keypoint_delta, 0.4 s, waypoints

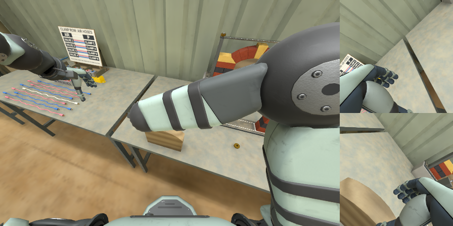R -28 402 307, 0 100 0, 30 0 95, 60, tips 13 3 105, 18 75 105, 3 76 105, -11 76 102. L -319 274 360, 0 100 0, -1 0 -100, 74, tips 13 4 105, 18 -83 106, 3 -83 106, -10 -83 102. Base. Head 0 48. Camera 605, 0 74 67, 100 0 0

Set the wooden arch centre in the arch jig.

R500530500502500505498500495t500500500i500498500m500498500r500499500 L500499500499501495499501504t500501500i500499500m500500500r500500500 B500500500
